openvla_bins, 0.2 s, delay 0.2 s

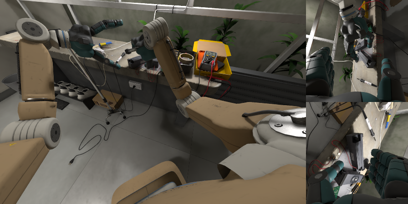R -56 -285 625, -25 -13 96, -30 -93 -20, 85, tips 0 -57 180, 43 54 184, 14 54 184, -14 54 184, -43 54 184. L -188 -274 504, 77 -19 60, -9 91 41, 156, tips 0 96 181, 43 -93 184, 14 -93 184, -14 -93 184, -43 -93 184. Camera 390, 0 -63 -78

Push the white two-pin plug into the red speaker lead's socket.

126 131 129 127 114 107 127 128 128 128 128 129 128 128 129 128 128 129 128 128 129 128 143 114 138 137 131 123 255 128 128 128 128 128 128 128 128 128 128 128 128 128 128 128
